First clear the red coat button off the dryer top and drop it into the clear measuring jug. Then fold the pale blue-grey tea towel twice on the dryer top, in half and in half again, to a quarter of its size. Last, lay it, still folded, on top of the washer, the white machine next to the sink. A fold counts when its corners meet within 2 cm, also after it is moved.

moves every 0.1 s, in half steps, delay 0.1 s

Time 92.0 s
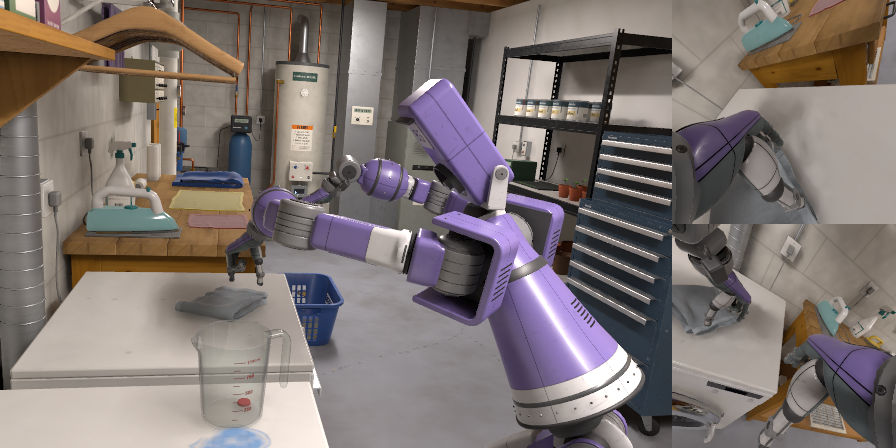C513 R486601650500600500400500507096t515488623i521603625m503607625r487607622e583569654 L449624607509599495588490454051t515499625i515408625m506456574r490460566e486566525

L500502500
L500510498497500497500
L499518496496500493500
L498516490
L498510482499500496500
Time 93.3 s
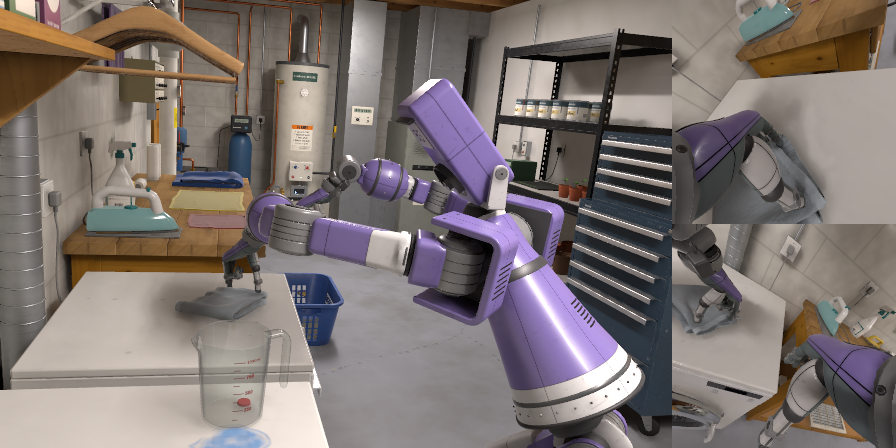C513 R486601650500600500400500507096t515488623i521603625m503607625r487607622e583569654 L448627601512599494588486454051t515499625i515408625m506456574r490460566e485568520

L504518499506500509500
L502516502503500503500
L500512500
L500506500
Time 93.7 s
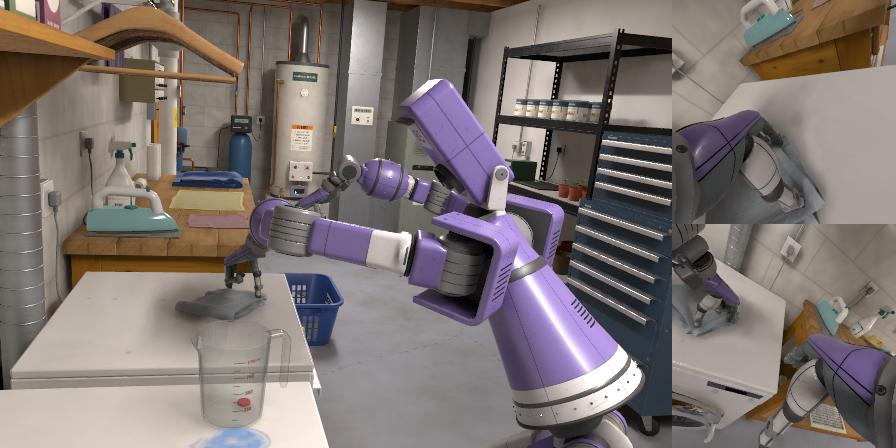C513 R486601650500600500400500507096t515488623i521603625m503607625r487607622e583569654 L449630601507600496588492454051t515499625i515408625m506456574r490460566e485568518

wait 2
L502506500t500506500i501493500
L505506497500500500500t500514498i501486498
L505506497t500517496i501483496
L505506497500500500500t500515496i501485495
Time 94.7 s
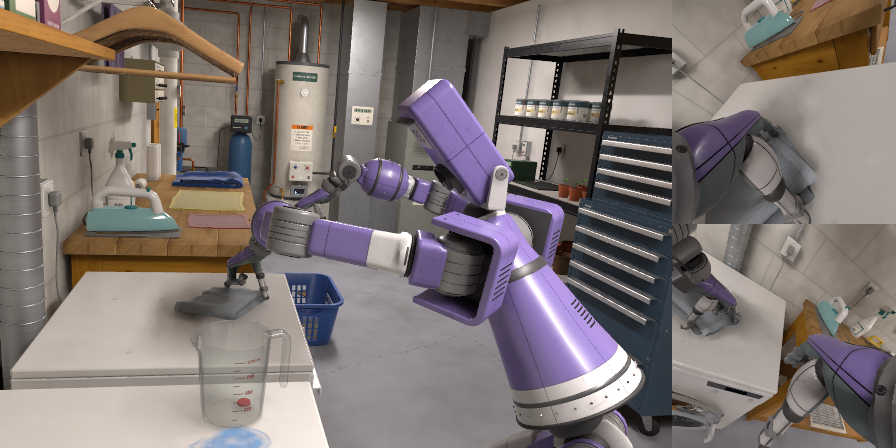C513 R486601650500600500400500507096t515488623i521603625m503607625r487607622e583569654 L450631600505600497589494454077t515515622i516388621m506456574r490460566e484568516

L505502497i500510504
L505504497500500500500i500511503
L503504497i500510503
Li500509502
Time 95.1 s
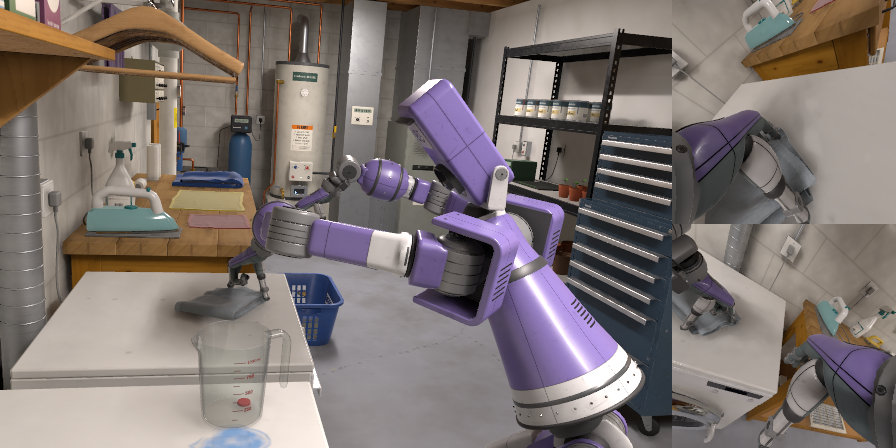C513 R486601650500600500400500507096t515488623i521603625m503607625r487607622e583569654 L451631599504600498589495454071t515513623i516396624m506456574r490460566e484568515

Li500508502
Li500508502
Li500508502
Li500508502
Li501508502
hold
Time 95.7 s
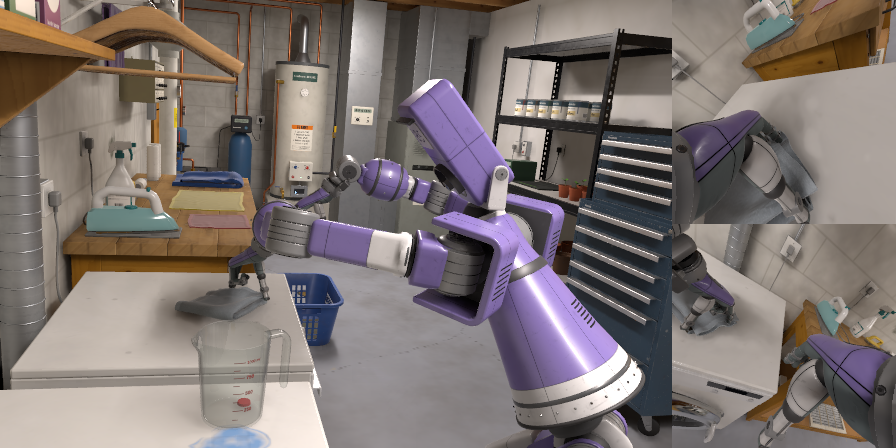C513 R486601650500600500400500507096t515488623i521603625m503607625r487607622e583569654 L451631599504600498589496454068t515512623i515402626m506456574r490460566e484568515

hold
hold
Li500505501
hold
hold
Li500504501
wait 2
Li500503500
hold
Li501502500
hold
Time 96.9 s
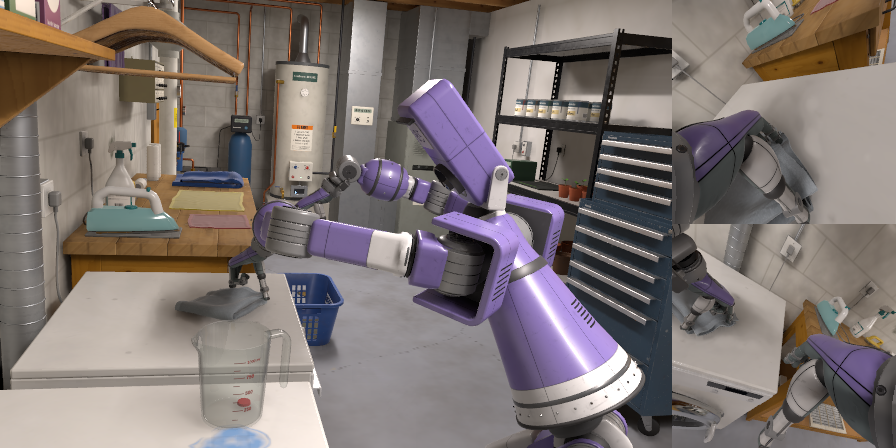C513 R486601650500600500400500507096t515488623i521603625m503607625r487607622e583569654 L451631599504600498589496454067t515512623i515403626m506456574r490460566e484568515

hold
hold
Li500503501
Li500504501
hold
hold
hold
hold
Li500504501
hold
hold
hold
hold
hold
Li501503501
hold
hold
Li500502500
Li500501500
hold
Li500501500
hold
Li500501500
hold
hold
hold
hold
Li501502501
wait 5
Li500501500
Li501500500
L500502500
L500494502
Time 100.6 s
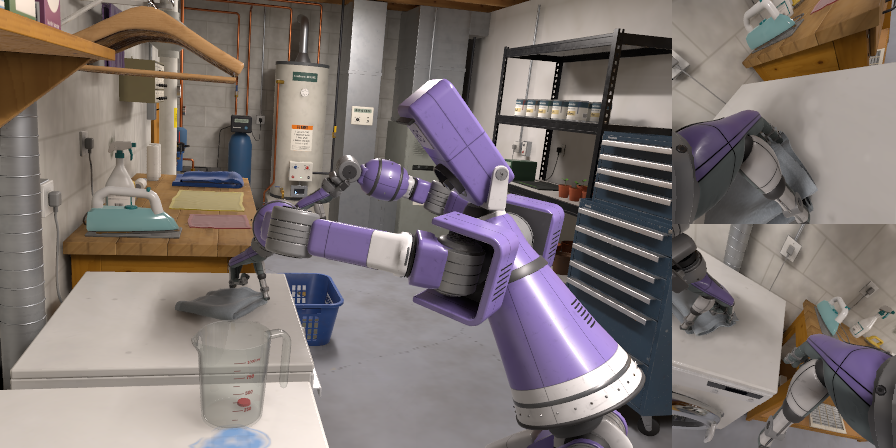C513 R486601650500600500400500507096t515488623i521603625m503607625r487607622e583569654 L452631599504600498589496454068t515512623i516403626m506456574r490460566e484568515

L500480502i500500499
L501462504
L485454505i499498499
L463458508498498498500i499493499
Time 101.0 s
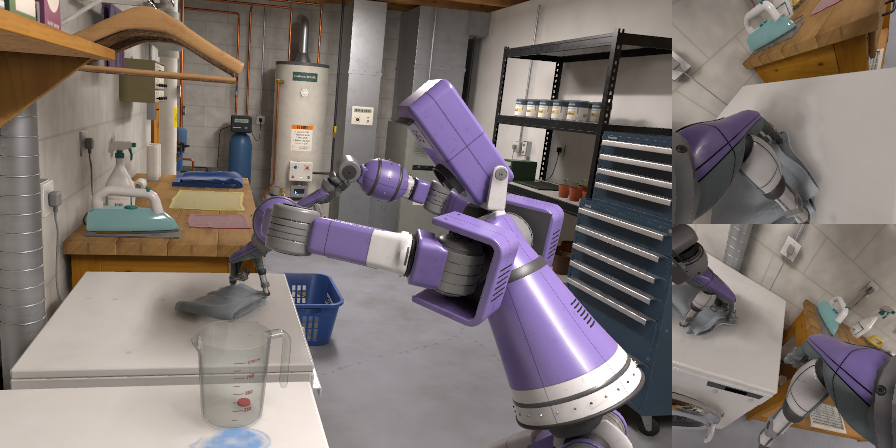C513 R486601650500600500400500507096t515488623i521603625m503607625r487607622e583569654 L452626600505600498589495454068t515512623i516403625m506456574r490460566e484566515

L444474516497494495500i499493499e509490543
L434488525496490491500i500495499
L436500524496488491500
L445506520496490493500
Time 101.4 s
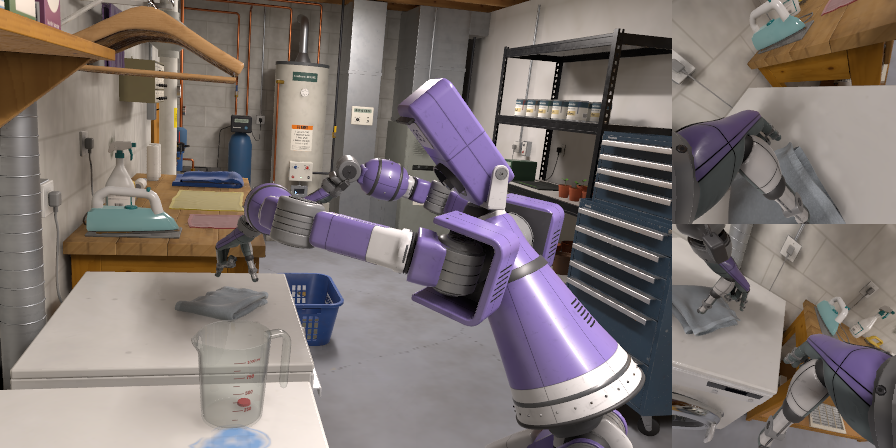C513 R486601650500600500400500507096t515488623i521603625m503607625r487607622e583569654 L441620603509600496590490458071t515512623i515395624m506456574r490460566e486565524

L466506512497494497500
L487502505
L496500501500498500500
hold
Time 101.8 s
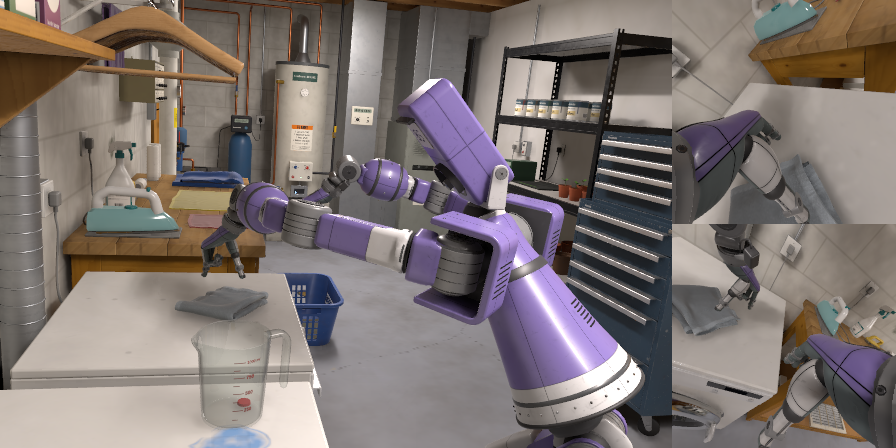C513 R486601650500600500400500507096t515488623i521603625m503607625r487607622e583569654 L434621605514599494592485463072t515512623i515395624m506456574r490460566e490568535

hold
hold
L500500500m500500502
Li502499500m499499515r500502508
Li504499500m498481539r499498529
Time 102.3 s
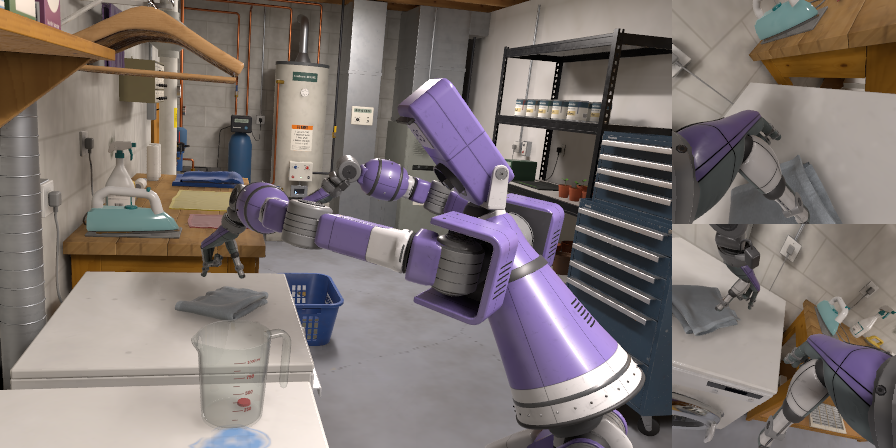C513 R486601650500600500400500507096t515488623i521603625m503607625r487607622e583569654 L434621605514599494592485463072t515512623i515395624m506457575r490460566e490568535

Li505500500m498457547r497469552
Lm499446534r497442547
Lm500459513r499441526
Li501497499m500474501r500460504
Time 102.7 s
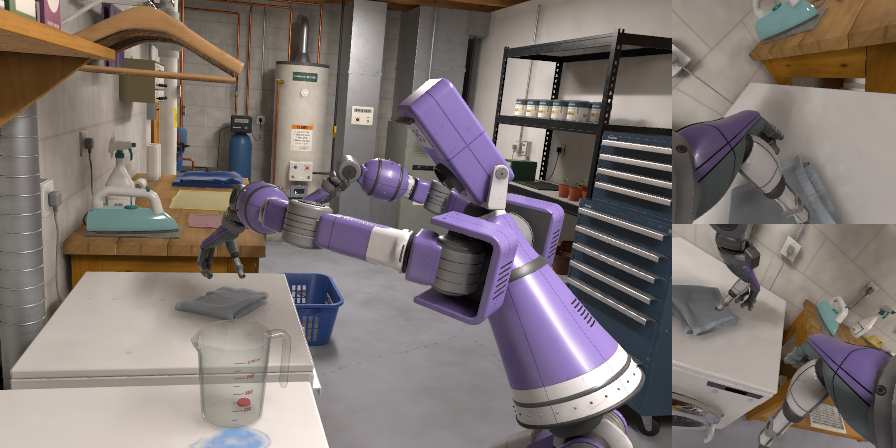C513 R486601650500600500400500507096t515488623i521603625m503607625r487607622e583569654 L434621605514599494592485463093t515513623i520398625m504411625r487422622e490568535

Lm500488500r500483498
Lt500499501i501499500m500501500r500498499
L504500499500508502500t500494501i500505500m500512500r500508500
L510498498501518504500t500488501i500511500r500512500
